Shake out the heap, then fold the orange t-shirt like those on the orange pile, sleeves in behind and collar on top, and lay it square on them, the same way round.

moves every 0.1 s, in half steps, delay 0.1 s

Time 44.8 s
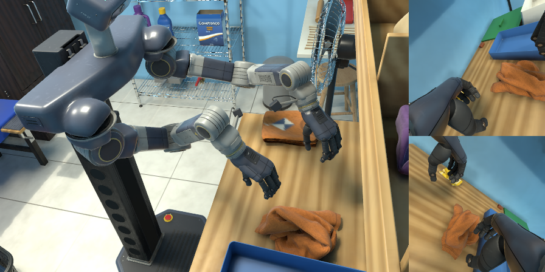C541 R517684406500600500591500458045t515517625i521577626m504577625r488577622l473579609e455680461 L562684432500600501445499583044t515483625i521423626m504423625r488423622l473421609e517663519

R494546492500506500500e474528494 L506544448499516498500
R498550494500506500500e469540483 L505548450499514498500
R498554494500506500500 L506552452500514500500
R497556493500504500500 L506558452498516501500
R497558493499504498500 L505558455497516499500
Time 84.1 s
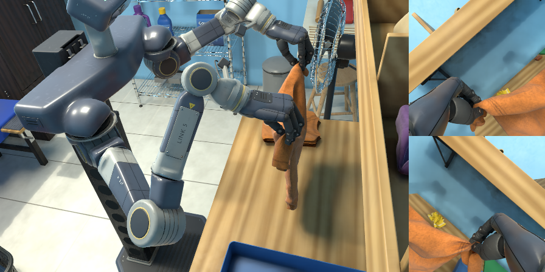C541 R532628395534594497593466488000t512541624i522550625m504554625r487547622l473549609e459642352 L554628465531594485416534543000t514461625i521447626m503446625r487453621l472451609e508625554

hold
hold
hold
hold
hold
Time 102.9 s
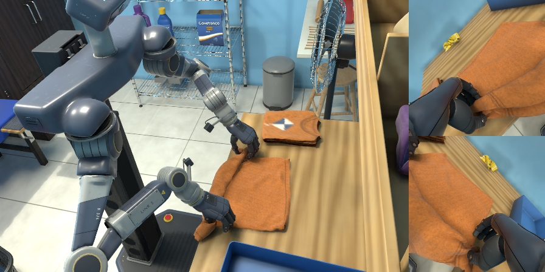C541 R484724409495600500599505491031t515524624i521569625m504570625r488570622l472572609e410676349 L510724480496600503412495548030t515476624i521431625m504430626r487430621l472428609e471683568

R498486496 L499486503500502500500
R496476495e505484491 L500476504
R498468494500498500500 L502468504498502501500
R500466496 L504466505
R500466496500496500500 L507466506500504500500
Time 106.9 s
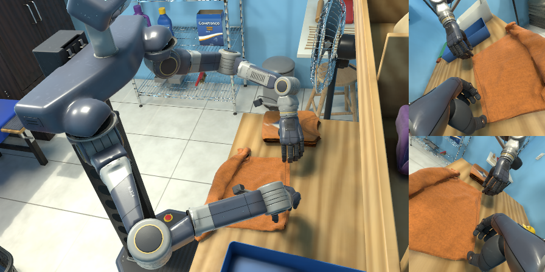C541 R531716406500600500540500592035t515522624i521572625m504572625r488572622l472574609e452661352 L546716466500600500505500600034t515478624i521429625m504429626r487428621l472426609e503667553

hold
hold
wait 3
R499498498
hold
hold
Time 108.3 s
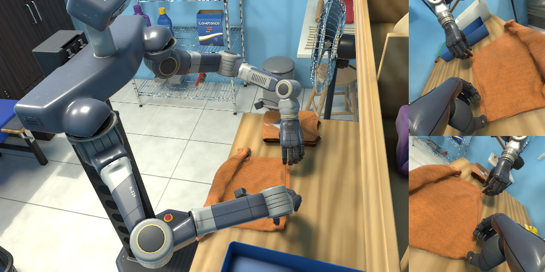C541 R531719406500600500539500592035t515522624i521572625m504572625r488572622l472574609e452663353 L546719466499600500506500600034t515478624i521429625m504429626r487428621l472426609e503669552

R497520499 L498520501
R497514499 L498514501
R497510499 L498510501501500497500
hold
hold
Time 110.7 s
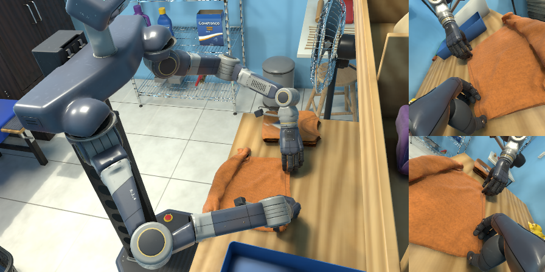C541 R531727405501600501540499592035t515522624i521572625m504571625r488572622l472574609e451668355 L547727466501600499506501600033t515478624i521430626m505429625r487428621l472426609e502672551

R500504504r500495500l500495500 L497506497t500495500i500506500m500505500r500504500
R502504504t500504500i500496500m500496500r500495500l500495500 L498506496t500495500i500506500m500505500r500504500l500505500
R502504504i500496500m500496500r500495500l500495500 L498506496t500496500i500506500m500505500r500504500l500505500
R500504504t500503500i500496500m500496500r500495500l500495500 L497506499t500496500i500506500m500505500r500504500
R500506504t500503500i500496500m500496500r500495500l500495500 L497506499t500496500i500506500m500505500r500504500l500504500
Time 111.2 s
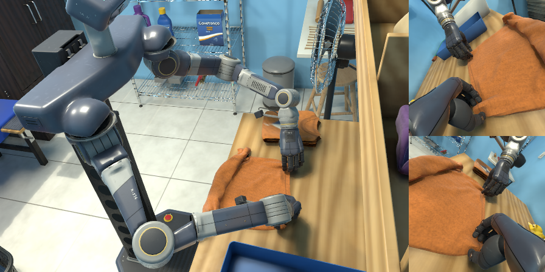C541 R532727407501600501540499592023t515527624i521566625m504565625r488564622l472565609e452668355 L546727464501600499506501600019t515471624i521437626m504436625r487435621l472435609e502672550

R502506506t500504500i500496500m500496500r500495500l500495500 L498506496t500496500i500507500m500505500r500504500l500504500
R502504506i500497500r500495500l500495500 L498506496t500496500i500507499m500505500r500504500l500504500
R500504504t500504500i500497500m500497501r500495500l501495500 L498506496t500495500i500507499m500505500r500504500l500504500
R500504504t500504500i500497501m500497501r500495500l501495500 L498506496t500495500i500507499m500505500r500504500l500504500
R500504506t500504500m500497501r500495500l500495500 Lt500495500m500505500r500505500l500504500
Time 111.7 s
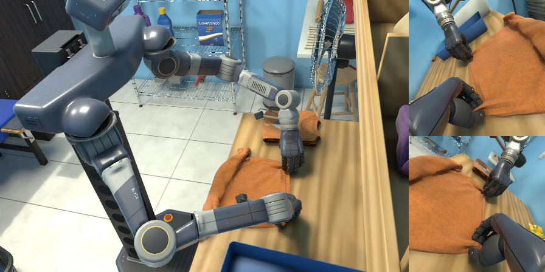C541 R532727408501600501540499592013t515531624i521560625m504559625r488556622l472558609e453668356 L546727463500600500506500600006t515466625i521445626m504444625r487441621l472441609e503672549

R502504506t499505500i500497501m500496501r500495500l500495500 L497506499t500493499i500506499m500505500r500505500l500504500
Rt499505500i500496500m500496501r500495500l500495500 L497506499t500492499i500501499m500505500r500505500l501504500
Rt499506500i500496501m500496501r500495500l500495500 Lt500497499m500505500r500505500l501505500
Rt500507500i500495500m500495500r500496500 Lm500505500r500505500l500505500
R497506499t500508499i500494499m500495500 Lt501482494i499509497m500504498r500506500l500505500
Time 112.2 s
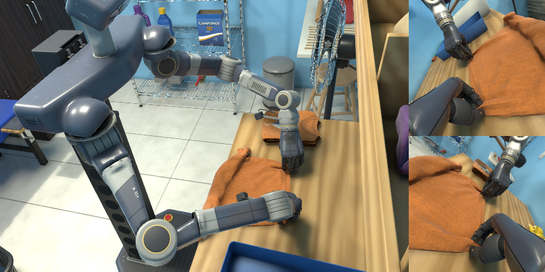C541 R533727409501600501540499592004t515535625i521554626m504553626r488549622l472550609e454668356 L546727462501600500506500600002t515465626i521446625m504449626r487448622l473447609e503672548

Rt500505499i500494498m500494499 Lt503467486i498517493m501507495
Rt501513496i500493498m500496498 Lt505457478i498522490m501509494
Rt503528489i499485494m501493496 Lm501510494
Rt505541480i498479490m501490494 Lt506460478
Rt506543477i497477489m501489494 Li499523490
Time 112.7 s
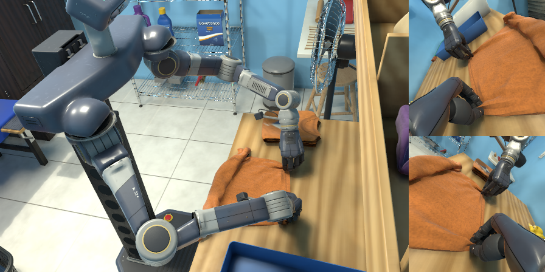C541 R533727409501600500540499592000t515537625i522550626m504551625r488547622l472549609e454668356 L546727462501600500506500600000t515461625i520447626m505449625r487453622l472451609e503672548

Lt505460478m500512494
Rm502489494 Li498523489
Rt507542477i497477488
Lt505459477
Li498523489m500512494
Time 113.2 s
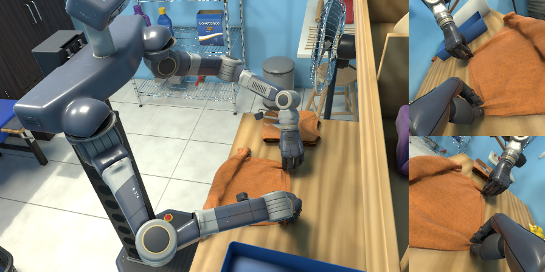C541 R533727409501600500540500592000t514539625i522551626m504550625r488547622l472549609e454668356 L546727462501600500506500600000t516461625i521448626m505450625r487453622l472451609e503672548

hold
hold
hold
R498492501500502500500m501488494 L500492500
R497476499 L503476501
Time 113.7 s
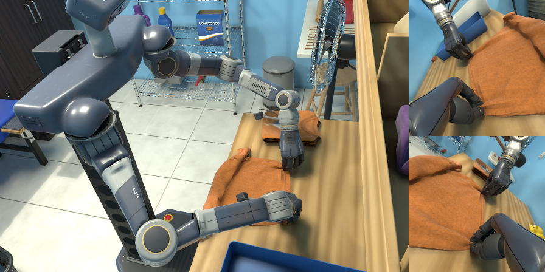C541 R533727409501600500540499591000t514540625i522551626m504551625r488547622l472549609e454668356 L546726462501600500506500600000t516461625i521448626m506450626r487453622l472451609e503672548

R497456497500504500500 L503458501
R494442496500508500500 L501444502498502501500
R491438495498508501500e500466485 L501438502
R492440497499506503500e500464485 L501438502
R494440496501506502500e499468487 L501440502e518464501
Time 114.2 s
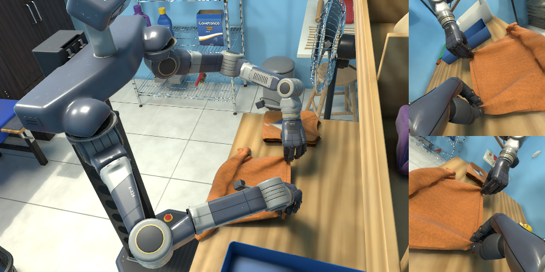C541 R532713408500600499545500589000t514540625i522552626m503550626r488547622l472549609e452662353 L547713462500600500507500600000t516461625i521447626m506450626r487453622l472451609e505667549

R495440498500508500500e498472490 L502442499501500502500
R492442497500506500500e498470490 L500442500
R490442498502504499500 L496440502498500501500
R488440498504504498500 L493440503496500500500
R487442501506502498500 L490442502496498500500
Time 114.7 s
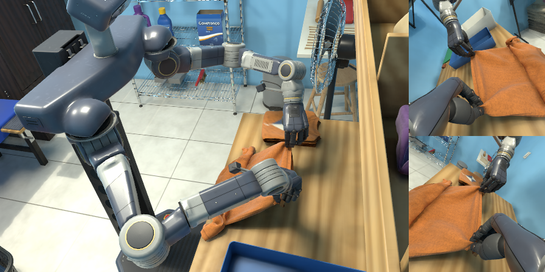C541 R531699407500600500550500587000t514540625i522552626m503550626r488547622l472549609e451654349 L548699462499600499507501600000t516461625i521447626m506450626r487453622l472451609e508658551

R487442499506502498500 L490442502494498500500
R485442500506502498500e490478491 L486442504494498500500e500478511
R484442503506502498500e489474489 L484442503494498500500i498524488
R482442503505502496500 L482442503494496500500
R481444501505502496500 L480442504
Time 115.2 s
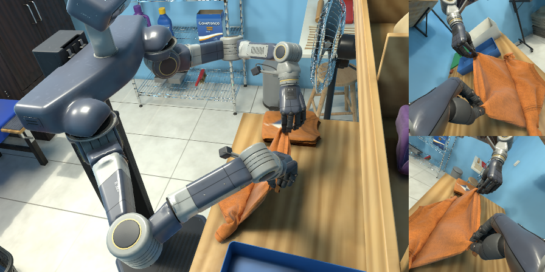C541 R527681407503600506552494585000t514540625i522552626m503550626r488547622l472549609e447648346 L544681463499600493505507600000t516461625i521447626m507450626r487453622l472451609e508653554

R481444501506502498500 L479444502496498500500
R482442503506502498500 L479444502494498500500e498480510
R480442504506502498500 L480444504494498500500e498476510
R480442504504502498500 L481442506494498500500e499478507
R482442503504502498500 L480442504494498500500e500480504
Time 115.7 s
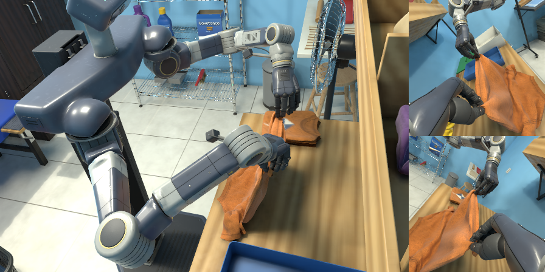C541 R522665408506599510553488584000t514541625i522552626m503550626r488547622l472549609e444643344 L539665464500599488502512599000t517461625i522448626m507450626r487453622l472451609e507647557

R481444501506502498500 L482442503e503476501
R481444501506502498500e491476495 L482442503496500500500e500476504
R481444501503502497500e494474496 L482444503494500500500
R482442503503502497500e495476498 L482444503494498502500e502486499
R480442504506500498500e493476499 L480444504496498500500e500476500
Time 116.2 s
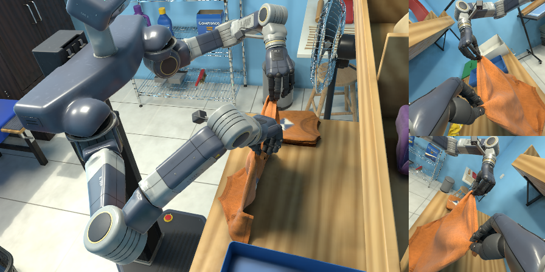C541 R518651409509599514555484582000t514541625i522552626m503550626r488547622l472549609e441636343 L535651464500599483501517599000t517461625i522448626m507450626r487453622l472451609e507641559

R482444503506500498500 L480442504496498500500
R482444503504502498500 L481442506496498500500
R480442504504502498500 L481444506494500500500
R480442504505502496500 L480444504494500500500
R480444504 L480444504496498500500e499470498
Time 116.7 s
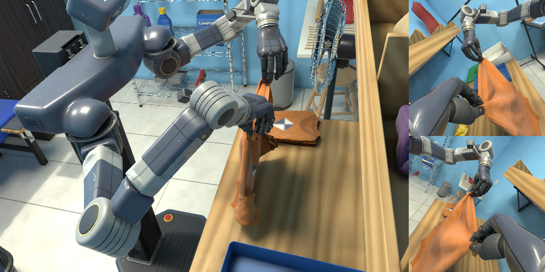C541 R513633410512598518555478580000t514541625i522552626m503550626r488547622l472549609e440630343 L530633465500597478500522597000t517461625i522447626m507450626r487453622l472451609e506635559

R480450504504500498500 L482448503496498502500e496470502
R482458503504500498500e512500503 L484456504496500502500e497476499
R487468501504502498500e515506505 L488468503
R492478501 L493478503497500499500
R494488502 L494490502
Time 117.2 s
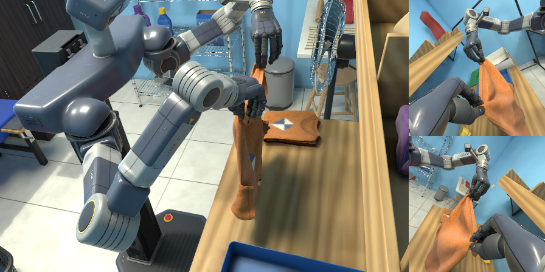C541 R509622411514597521556475579000t514541625i522552626m503550626r488547622l472549609e441627343 L526622466499597475499525597000t517461625i522447626m507450626r487453622l472451609e506627559

hold
L496498502
hold
hold
hold
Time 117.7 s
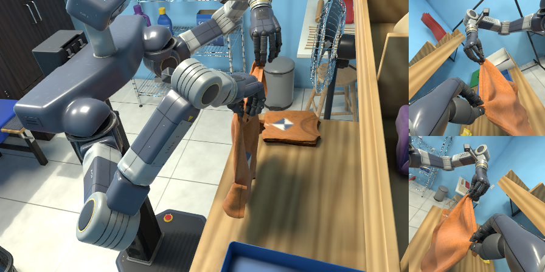C541 R509621411514597521556475579000t514541625i522552626m503550626r488547622l472549609e441626343 L526621466500597474499526597000t517461625i522447626m507450626r487453622l472451609e505627559

hold
hold
hold
hold
hold
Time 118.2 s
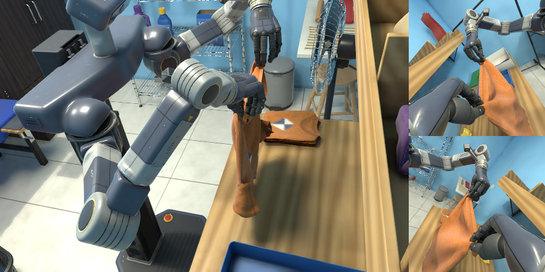C541 R509621411514597521556475579000t514541625i522552626m503550626r488547622l472549609e441626343 L526621466500597474499526597000t517461625i522447626m507450626r487453622l472451609e506627559

hold
hold
hold
hold
hold
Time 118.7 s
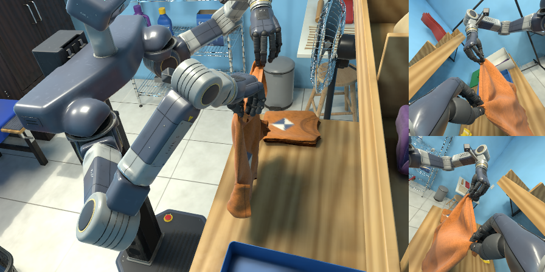C541 R509621411514597521556475579000t514541625i522552626m503550626r488547622l472549609e441626343 L526621466500597474499526597000t517461625i522447626m507450626r487453622l472451609e506627559

hold
hold
hold
hold
hold
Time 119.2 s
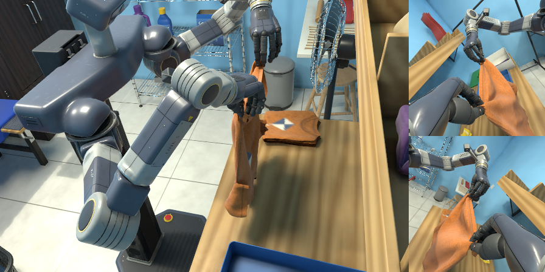C541 R509621411514597521556475579000t514541625i522552626m503550626r488547622l472549609e441626343 L526621466500597474499526597000t517461625i522447626m507450626r487453622l472451609e506627559

hold
hold
hold
hold
hold
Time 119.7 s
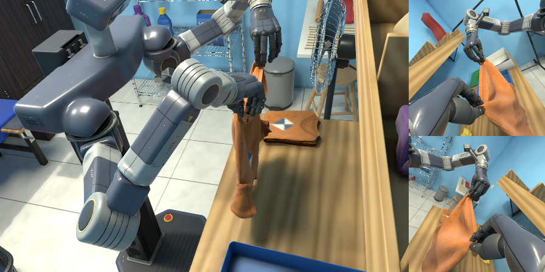C541 R509621411514597521556475579000t514541625i522552626m503550626r488547622l472549609e441626343 L526621466500597474499526597000t517461625i522447626m507450626r487453622l472451609e506627559

hold
hold
hold
hold
hold
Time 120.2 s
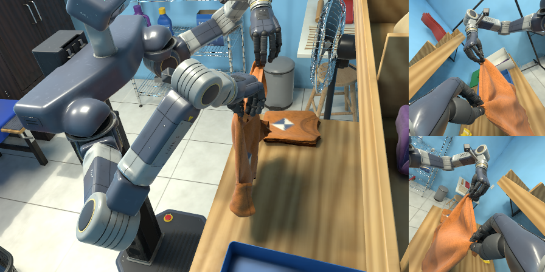C541 R509621411514597521556475579000t514541625i522552626m503550626r488547622l472549609e441626343 L526621466500597474499526597000t517461625i522447626m507450626r487453622l472451609e506627559

hold
hold
hold
hold
hold
hold
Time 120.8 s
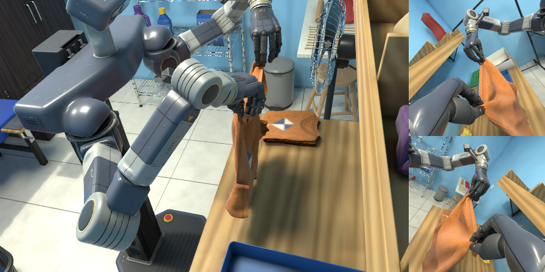C541 R509621411514597521556475579000t514541625i522552626m503550626r488547622l472549609e441626343 L526621466500597474499526597000t517461625i522447626m507450626r487453622l472451609e506627559

hold
hold
hold
hold
hold
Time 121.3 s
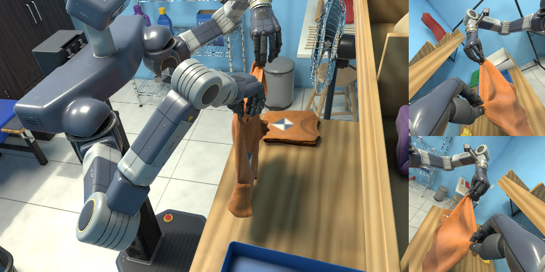C541 R509621411514597521556475579000t514541625i522552626m503550626r488547622l472549609e441626343 L526621466500597474499526597000t517461625i522447626m507450626r487453622l472451609e506627559

hold
hold
hold
hold
hold
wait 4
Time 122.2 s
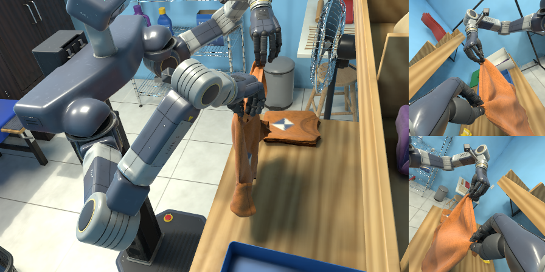C541 R509621411514597521556475579000t514541625i522552626m503550626r488547622l472549609e441626343 L526621466500597474499526597000t517461625i522447626m507450626r487453622l472451609e506627559

hold
hold
hold
hold
hold
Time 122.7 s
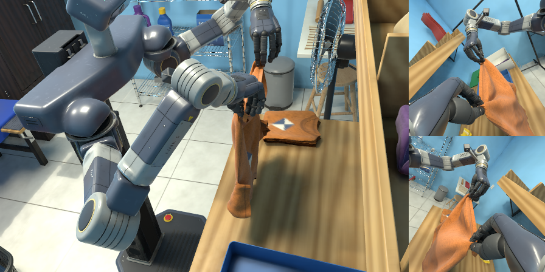C541 R509621411514597521556475579000t514541625i522552626m503550626r488547622l472549609e441626343 L526621466500597474499526597000t517461625i522447626m507450626r487453622l472451609e506627559

hold
hold
hold
hold
hold
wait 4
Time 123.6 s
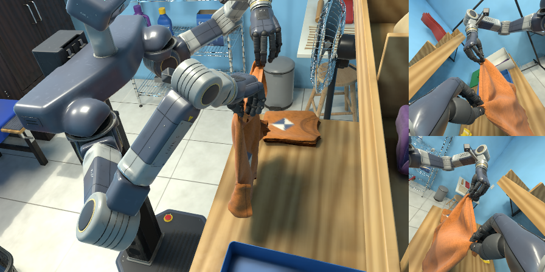C541 R509621411514597521556475579000t514541625i522552626m503550626r488547622l472549609e441626343 L526621466500597474499526597000t517461625i522447626m507450626r487453622l472451609e506627559

hold
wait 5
R490498502 L490498502
R482500503501500497500 L483498505498498501500
R473500507503500497500 L473500509497498499500
R466500508 L467500510497498499500
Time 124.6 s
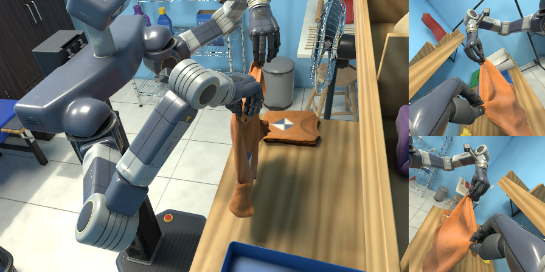C541 R508621411514597521556474579000t514541625i522552626m503550626r488547622l472549609e440627343 L525621466500597474499526597000t517461625i522447626m507450626r487453622l472451609e505628560

R465500508504500498500 L465500510496498500500
R465500510504502498500e477508492 L465500510496500500500
R466500508503502497500e475506493 L465500510496500502500
R466498508503500497500e480508493 L465498510496500502500e485506515
R465500510504500498500 L467500510496498500500e484508518
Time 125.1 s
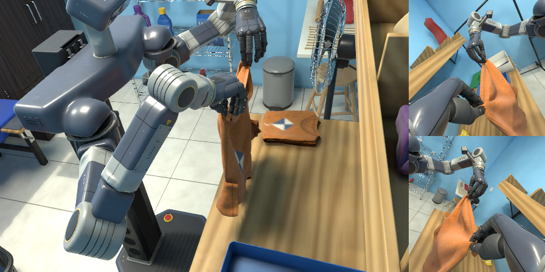C541 R499621414517595524556470577000t514541625i522552626m503550626r488547622l472549609e434630341 L516621469500596470497530595000t517461625i522447626m507450626r487453622l472451609e501631565

R465500510 L467500510e484508518
R466500508504500498500 L466500512496500500500
R466500508 L466500512
R467500510503500497500 L467498510498498501500
R465500510503502497500 L467500510496498500500
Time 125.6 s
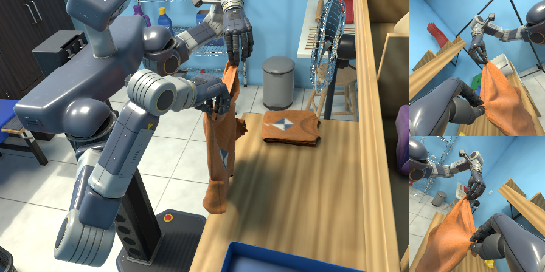C541 R490621416519594527555467576000t514541625i522552626m503550626r488547622l472549609e428633339 L507621472501594467496533594000t517461625i522447626m507450626r487453622l472451609e497633569

R465500508504502498500 L465500510
R466500508504500498500e477508497 L465500510496500500500e482508514
R471500508 L469500509
R473500507502500499500 L473500509498498501500
R479500507502502499500 L481500506
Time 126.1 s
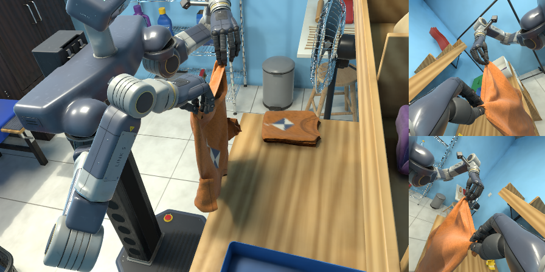C541 R482621418522593529555464575000t514541625i522552626m503550626r488547622l472549609e422635338 L499621474502593464495536593000t517461625i522447626m507450626r487453622l472451609e492636573

R486502504 L486500504498500501500
R492512501 L493512503
R498526501 L498526501502500499500
R504538500 L502538499
R506542498498500501500e492528501 L506542498502500499500e491526504
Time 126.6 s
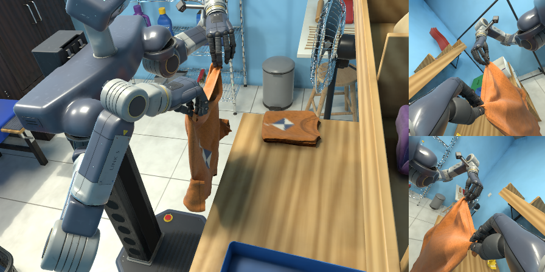C541 R478623419522593530556463574000t514541625i522552626m503550626r488547622l472549609e420639338 L495623475502593463495537593000t517461625i522447626m507450626r487453622l472451609e491639574

R511540495496500502500e494518502 L512540497503500501500
R517534495496502502500 L517534495504498500500
R527530493496502502500 L527530491
R537528491496502502500 L535526490504498500500
R543524488496502502500 L543524488504498500500
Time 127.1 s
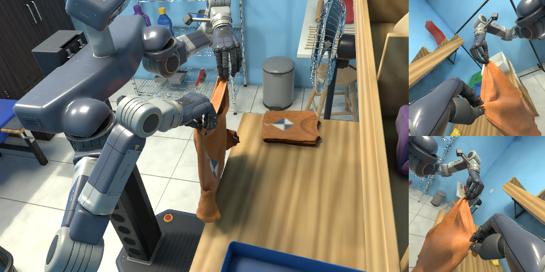C541 R483635418521594527557466575000t514541625i522552626m503550626r488547622l472549609e420645339 L500635474502594466494534594000t517461625i522447626m507450626r487453622l472451609e490645574

R547522487496502502500e520500502 L547524487504498498500
R547522487496502502500e520498502 L546524485504498498500
R544524486496502502500e521500504 L546524485504496500500
R542526487496502502500 L542524487504496500500
R540526487496504502500 L538526488
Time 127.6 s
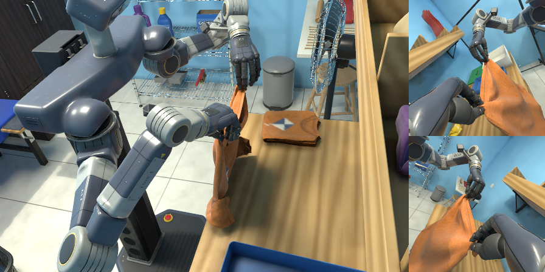C541 R497642414519595524559470575000t514541625i522552626m503550626r488547622l472549609e426646339 L514642470502595470492530595000t517461625i522447626m507450626r487453622l472451609e495646570

R537528491498504501500 L537530489502496499500e508504492
R535530492498504501500 L535530490504496498500e509504492
R533530490496504502500 L535530492504496498500e511508489
R535530490496504502500 L535530490502496499500
R535532490498504501500 L532532489503496501500
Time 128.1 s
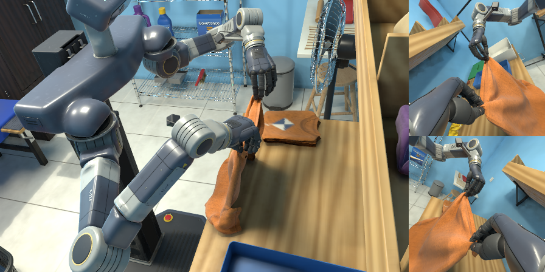C541 R508651411517596521562473574000t514541625i522552626m503550626r488547622l472549609e431648341 L525651467503596473489527596000t516461625i522447626m507450626r487453622l472451609e498648567

R535532490498504501500 L533532490503496501500
R533532490498504501500e512504503 L533532490504496498500
R533532490498504501500e510504502 L533534490504496498500
R533532490496504502500e516512506 L533532490502496499500
R531534491496504502500e518510507 L533534490502496499500
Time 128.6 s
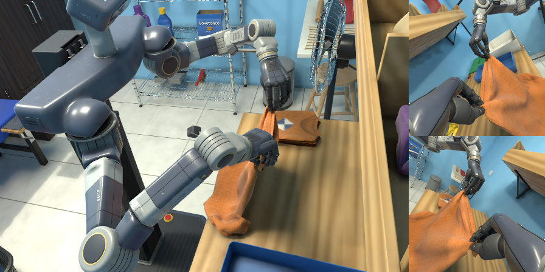C541 R517659408516597519565475572000t514541625i522552626m503550626r488547622l472549609e435651342 L534659464503597476486524596000t516461625i522447626m507450626r487453622l472451609e501651563

R531536491498504501500 L531536491503496501500
R531534491498504501500 L531534491503496501500
R527530493498504501500 L527532491e508504488
R523528493498504501500 L523528493504498498500e507502491
R516520496498502501500 L516520496
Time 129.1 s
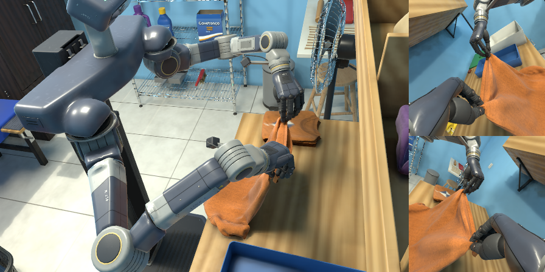C541 R527670405515598516568478570000t514541625i522552626m503550626r488547622l472549609e439654344 L544670461503598478482522596000t516461625i522447626m507450626r487453622l472451609e504654559

R511512495 L510512498502498499500
R504506498 L504506498
hold
hold
hold
